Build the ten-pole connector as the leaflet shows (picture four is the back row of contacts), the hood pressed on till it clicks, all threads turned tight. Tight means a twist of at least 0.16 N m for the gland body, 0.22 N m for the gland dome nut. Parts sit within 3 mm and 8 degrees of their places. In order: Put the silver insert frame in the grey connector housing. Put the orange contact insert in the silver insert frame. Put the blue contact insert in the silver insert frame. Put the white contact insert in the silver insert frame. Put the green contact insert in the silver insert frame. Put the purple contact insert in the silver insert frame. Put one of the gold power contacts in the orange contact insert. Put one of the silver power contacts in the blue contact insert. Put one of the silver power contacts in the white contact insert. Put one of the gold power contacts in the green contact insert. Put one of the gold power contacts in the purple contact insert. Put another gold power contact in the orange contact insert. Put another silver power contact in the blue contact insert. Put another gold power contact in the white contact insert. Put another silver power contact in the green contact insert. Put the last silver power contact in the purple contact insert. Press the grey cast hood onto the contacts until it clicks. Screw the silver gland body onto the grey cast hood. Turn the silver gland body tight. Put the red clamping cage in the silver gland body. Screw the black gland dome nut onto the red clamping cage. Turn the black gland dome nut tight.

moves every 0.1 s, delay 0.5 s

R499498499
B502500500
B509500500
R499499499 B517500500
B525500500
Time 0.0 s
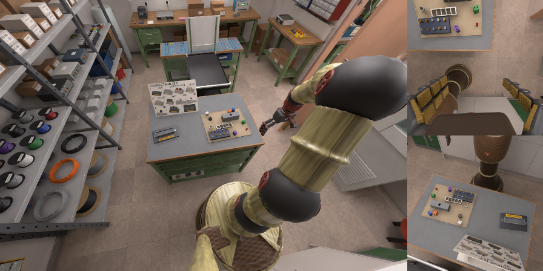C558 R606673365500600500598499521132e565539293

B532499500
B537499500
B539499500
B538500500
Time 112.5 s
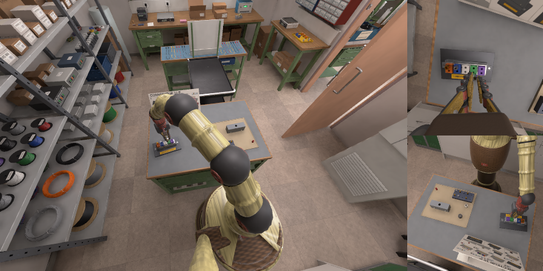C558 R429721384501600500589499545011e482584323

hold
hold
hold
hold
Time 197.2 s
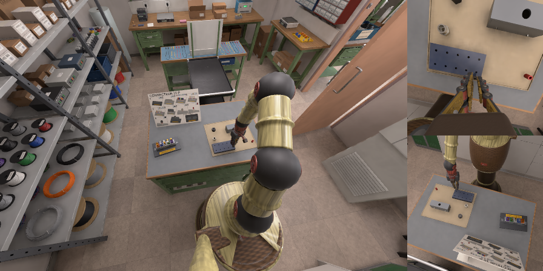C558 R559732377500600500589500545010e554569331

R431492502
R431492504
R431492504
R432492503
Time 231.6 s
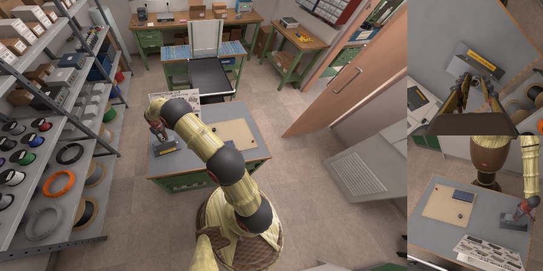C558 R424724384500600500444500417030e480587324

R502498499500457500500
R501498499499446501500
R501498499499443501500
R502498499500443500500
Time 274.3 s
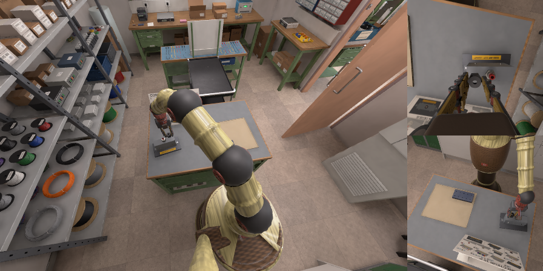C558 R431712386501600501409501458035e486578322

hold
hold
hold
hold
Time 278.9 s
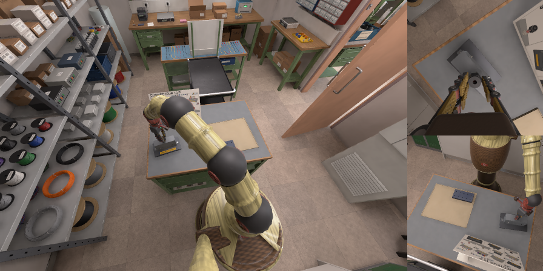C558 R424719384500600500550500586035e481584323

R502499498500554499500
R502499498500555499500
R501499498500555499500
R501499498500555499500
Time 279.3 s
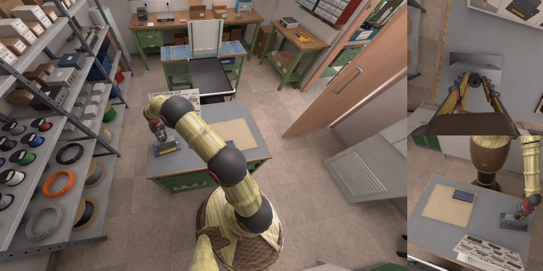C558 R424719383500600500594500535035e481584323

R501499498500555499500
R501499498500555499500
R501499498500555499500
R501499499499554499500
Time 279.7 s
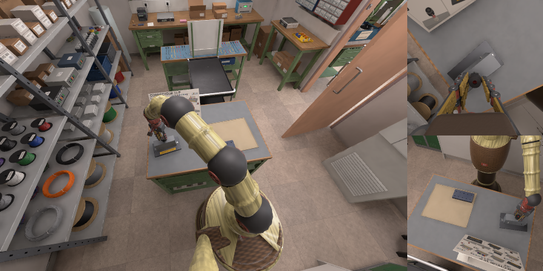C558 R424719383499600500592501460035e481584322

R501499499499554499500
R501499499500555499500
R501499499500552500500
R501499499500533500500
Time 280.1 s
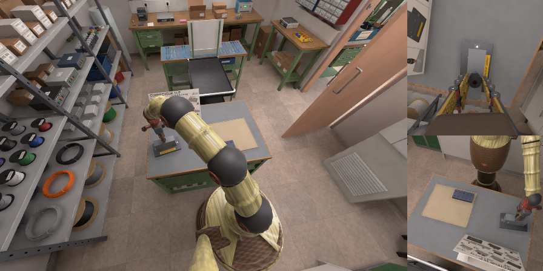C558 R424719383499600501537501407035e481584322

R501499499499513500500
hold
hold
R501499499500500500511
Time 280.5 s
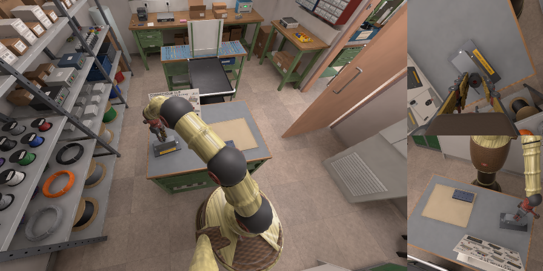C558 R424719383500600501462501407035e481584322

hold
hold
hold
hold
hold
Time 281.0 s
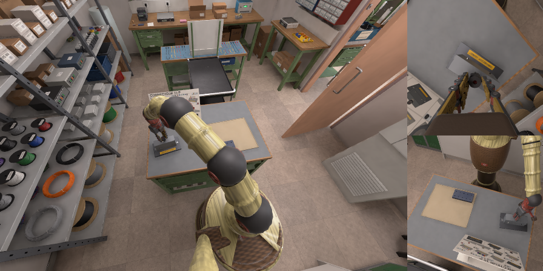C558 R424719383500600500444500417035e481584323

hold
hold
R502497499500496500500
R502498499500478500500
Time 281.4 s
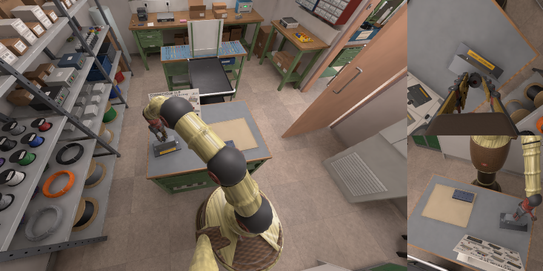C558 R424720383500600500444501417037e480585323

R501498499500457501500
R501498499500445501500
R502498499499443500500
R503498498499443500500
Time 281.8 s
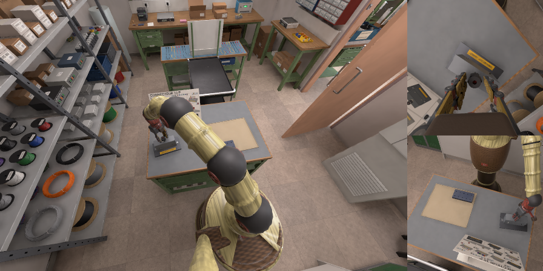C558 R424720383500600500444500417046e481585323

R502498499500443501500
R502497499500444501500
R502498499500444500500
R502499499499443500500
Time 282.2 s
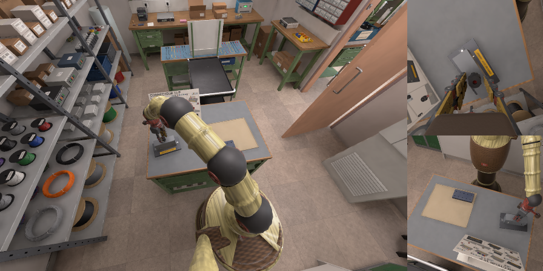C558 R424720383500600500491500400046e481584322

R502499499499443500500
R502498500500443500500
R502497500500443501500
R501497499500443501500
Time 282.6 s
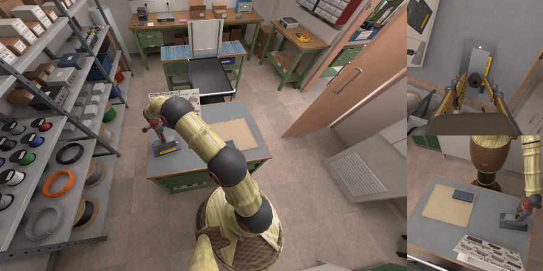C558 R424719383500600500572500431046e481584322

R502498499500443500500
R501499499500443500500
R501499500499444500500
R501498500499444500500
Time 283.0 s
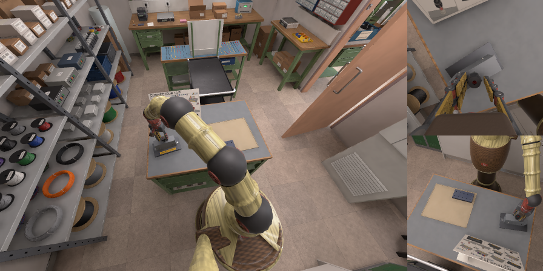C558 R425720383501600500600499495046e481584323

R501497500500443501500
R501497499500443501500
R501498499500443501500
R501498499500443500500
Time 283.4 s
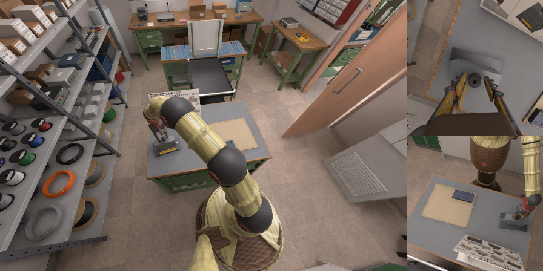C558 R424720383500600500573500569046e481584323

R501498500500443500500
R500498500500443501500
R501498499500443501500
R501498499500444500500
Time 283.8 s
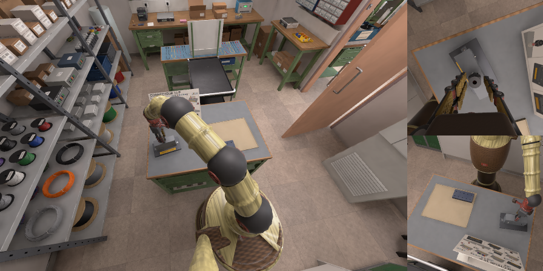C558 R424719384500600500501500600046e481584323

R501498498500447500500
R501498498500466500500
R501498499500486501500
hold
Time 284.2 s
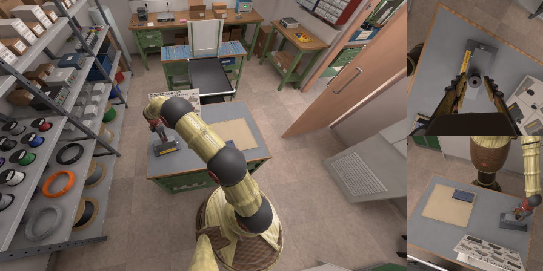C558 R424720384500600500422500562046e481585323

R502498499500500500475
hold
hold
hold
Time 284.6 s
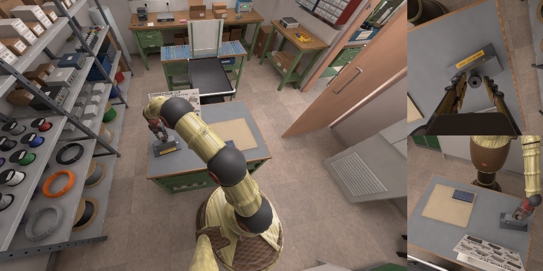C558 R424720383501600500400500507046e481585323

hold
hold
hold
hold
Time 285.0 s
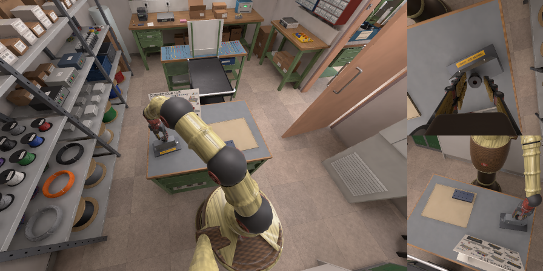C558 R424720383500600500400500506046e481585323

hold
hold
R501498499500504500500
R502498499500523500500
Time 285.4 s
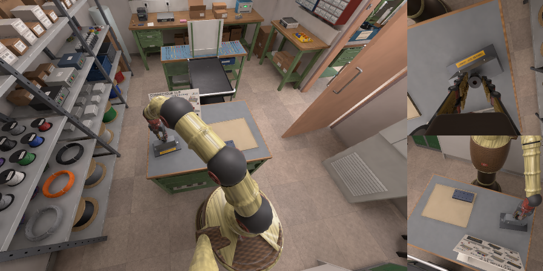C558 R424720384500600500400500507036e481585323

R502498499500543500500
R502498499500554500500
R502498499500556500500
R502498499500557500500
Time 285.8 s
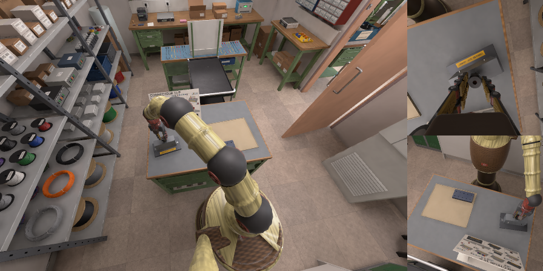C558 R424720384500600500400500507035e481585323

R502498499500557499500
R502498499500557499500
R502498499501557499500
R502498498501557499500
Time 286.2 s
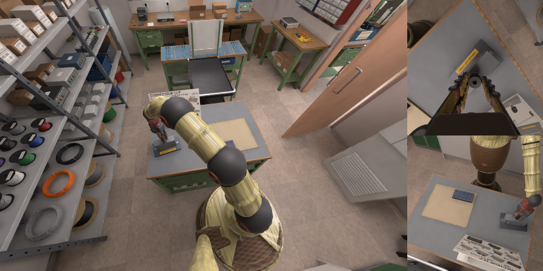C558 R424720384500600500421500562035e481585323

R502498498500557499500
R502498498500557500500
R502498498501557500500
R502498498501557499500
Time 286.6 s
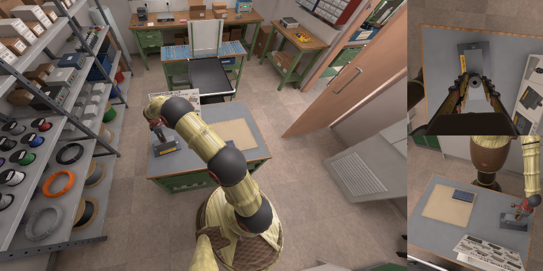C558 R424720384500600500480500598035e481585323

R502498498500557499500
R502498498500557499500
R502498498500557499500
R501498498500557499500
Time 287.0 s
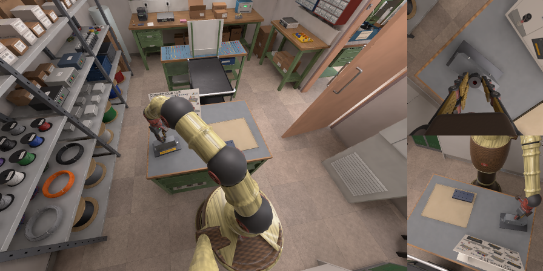C558 R424720383500600500557500582035e481584322

R501498498500557499500
R501498498500557499500
R501498498500557498500
R501498498500557498500
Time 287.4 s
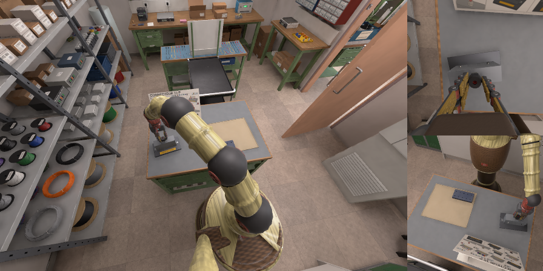C558 R424720383499600500599501516035e481584322

R501498498499557499500
R501498499499557500500
R501498499499557500500
R501498499499557500500
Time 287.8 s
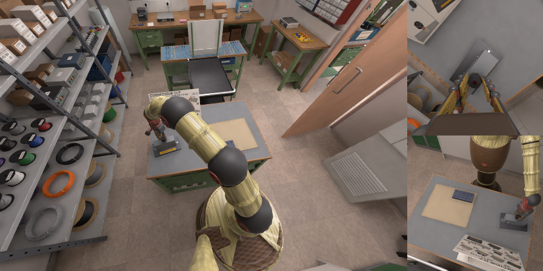C558 R424720383499600501580501440035e481584322

R501498499500553500500
R501498499500534500500
R501498499499514500500
hold
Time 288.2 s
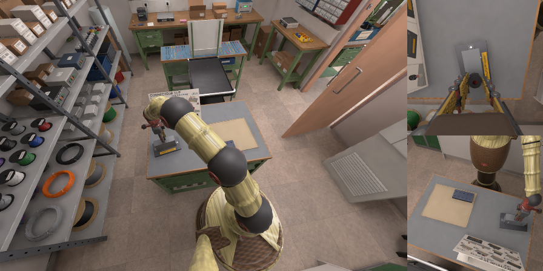C558 R424720383500600501512501401035e481584322

hold
R501498499500500500511
hold
hold
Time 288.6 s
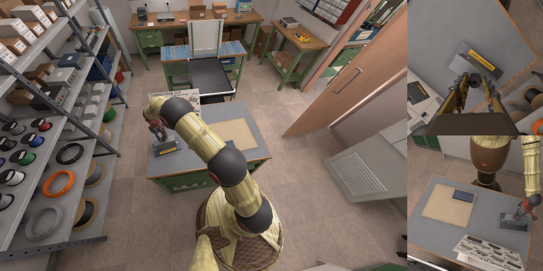C558 R424720383500600501445501417035e481585322

hold
hold
hold
R502498499500496500500
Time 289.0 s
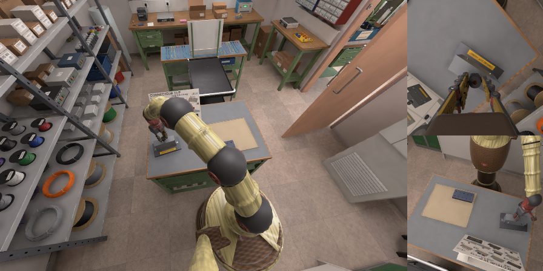C558 R424720383500600501444501417035e481585322

R502498499500479500500
R501498499499460501500
R501498499499448501500
R502498499500446501500
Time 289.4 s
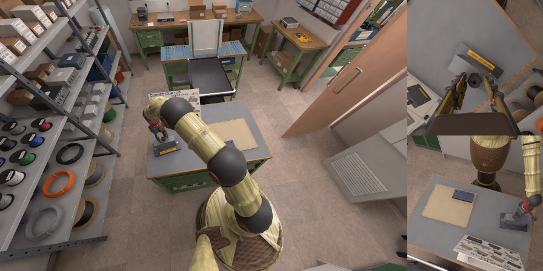C558 R424720383501600500444501417046e481585322

R502498498500446500500
R502497498500447500500
R501498499500446500500
R502498499500446501500
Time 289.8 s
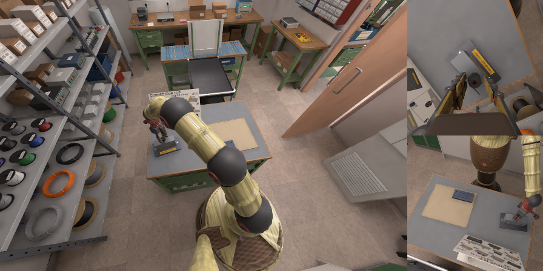C558 R424720383500600500488500401046e481585323

R502498499499446500500
R502498500499447500500
R502498500500447500500
R502498499500446501500
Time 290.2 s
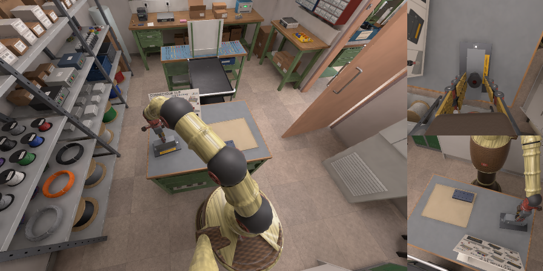C558 R424720383500600500552500414046e481585322

R502497499500446501500
R502498499500446500500
R502498500500447500500
R501498500499447500500
